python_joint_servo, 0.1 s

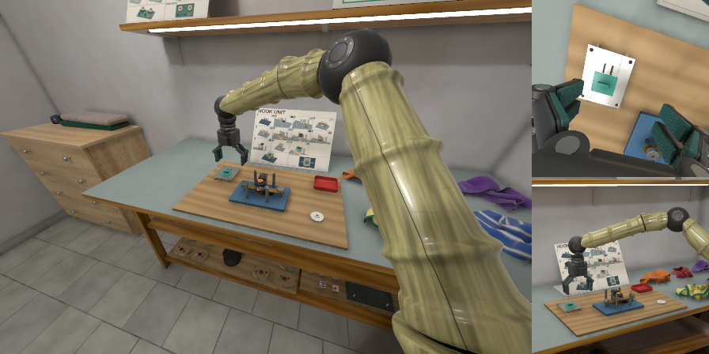R joints 130 1 38 69 -30 -70 60, 868 55 96, 0 1 -100, -39 -92 -1, 111. Torso joints 397. Base. Head -7 32. Camera 139 -11 467, 84 -10 -54, -12 -99 0
arm.servo_j([2.271, 0.021, 0.659, 1.213, -0.525, -1.227, 1.047])
arm.gripper.move(0.111)
torso.move(0.397)
base.move(0.000, 0.000, 0.000)
head.move(-0.123, 0.566)

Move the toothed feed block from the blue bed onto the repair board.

arm.servo_j([2.359, 0.094, 0.650, 1.360, -0.533, -1.196, 1.060])
arm.gripper.move(0.071)
torso.move(0.396)
